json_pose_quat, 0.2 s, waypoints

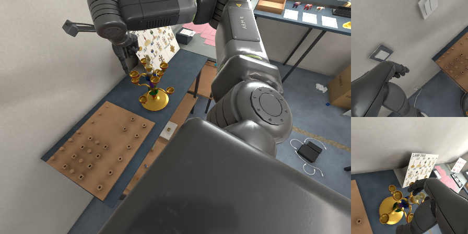R 451 -335 352, 0 0 -100, 69 -72 0, 80, tips 14 0 124, 24 94 125, 6 94 125, -10 41 66, -21 39 60. L 445 242 541, -26 0 -97, -97 0 26, 96, tips 15 12 123, 21 -106 124, 4 -106 125, -13 -107 122, -28 -104 102. Base. Head -55 57. Camera 33 -58 695, 31 -45 -84, -82 -58 0
{"right": {"position": [0.451, -0.335, 0.352], "rotation": [0.002, 0.928, 0.373, -0.001], "gripper": 0.080, "thumb": [0.014, 0.000, 0.124], "index": [0.024, 0.094, 0.125], "middle": [0.006, 0.094, 0.125], "ring": [-0.010, 0.041, 0.066], "little": [-0.021, 0.039, 0.060]}, "left": {"position": [0.445, 0.242, 0.541], "rotation": [0.093, 0.701, -0.701, -0.093], "gripper": 0.096, "thumb": [0.015, 0.012, 0.123], "index": [0.021, -0.106, 0.124], "middle": [0.004, -0.106, 0.125], "ring": [-0.013, -0.107, 0.122], "little": [-0.028, -0.104, 0.102]}, "base": [0.000, 0.000, 0.000], "head": [-0.958, 0.994]}

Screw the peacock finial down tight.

{"done": true}
